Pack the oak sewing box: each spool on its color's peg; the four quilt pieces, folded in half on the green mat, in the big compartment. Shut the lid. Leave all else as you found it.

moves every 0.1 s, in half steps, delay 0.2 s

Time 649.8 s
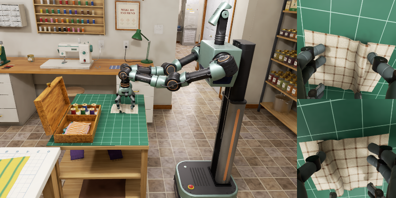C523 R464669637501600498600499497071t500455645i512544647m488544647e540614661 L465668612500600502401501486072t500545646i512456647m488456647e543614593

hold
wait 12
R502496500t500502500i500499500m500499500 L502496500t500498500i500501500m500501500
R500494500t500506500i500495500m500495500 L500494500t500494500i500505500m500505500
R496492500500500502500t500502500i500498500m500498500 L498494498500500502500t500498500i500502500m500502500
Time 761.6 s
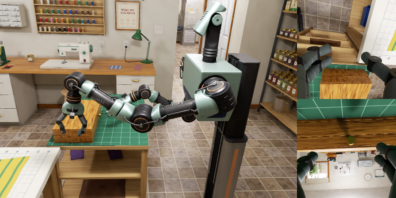C523 R446651568412548493508500400100t500441645i512558647m488558646e567661581 L418635475486599499402486484050t500534645i512467646m488467646e497614469

R510480505500500498500
hold
hold
R502498498
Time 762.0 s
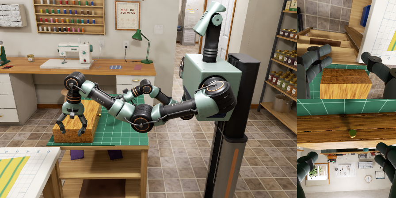C523 R448646569414550493508500400100t500441645i512558647m488558646e564660587 L418635475486599499402486484050t500534645i512467646m488467646e497614469

hold
hold
B494500500
R502498500 B481500500
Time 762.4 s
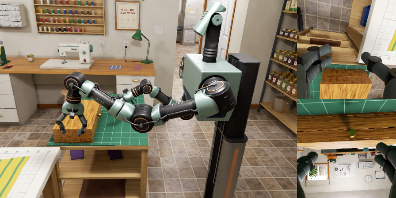C523 R448646569414550493508500400100t500441645i512558647m488558646e564660587 L418635475486599499402486484050t500534645i512467646m488467646e497614469

B464500500
B452500500
B445500499
B449500499
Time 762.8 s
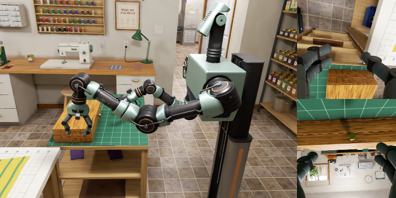C523 R456646570414550493508500400100t500441645i512558647m488558646e571660588 L426636476486599499402486484050t500534645i512467646m488467646e504614470

B460500500
B476500500
hold
hold
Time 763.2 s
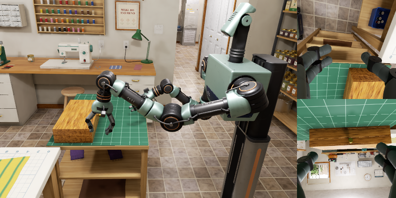C523 R479645572413549493508500400100t500441645i512558647m488558646e592660589 L449634477485599499402485484050t500534645i512467646m488467646e525614471

hold
hold
hold
hold
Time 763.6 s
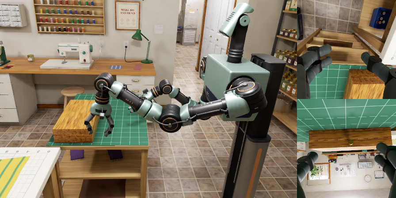C523 R477646571414550493508500400100t500441645i512558647m488558646e594660589 L447636477486599499402486484050t500534645i512467646m488467646e527613471

hold
hold
hold
hold
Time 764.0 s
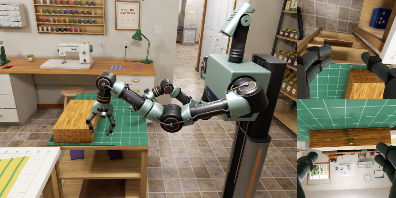C523 R479646572414550493508500400100t500441645i512558647m488558646e594660589 L448635477486599499402485484050t500534645i512467646m488467646e527614471

hold
hold
hold
hold
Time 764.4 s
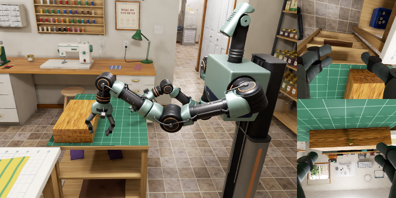C523 R478646572414550493508500400100t500441645i512558647m488558646e594660589 L448635477486599499402486484050t500534645i512467646m488467646e527614471

hold
hold
hold
hold
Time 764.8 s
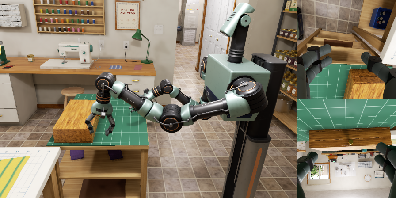C523 R478646572414550493508500400100t500441645i512558647m488558646e594660589 L448635477486599499402486484050t500534645i512467646m488467646e527614471

hold
hold
hold
hold
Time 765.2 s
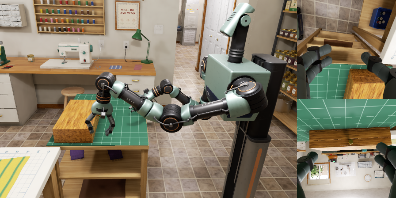C523 R478646572414550493508500400100t500441645i512558647m488558646e594660589 L448635477486599499402486484050t500534645i512467646m488467646e527614471

done
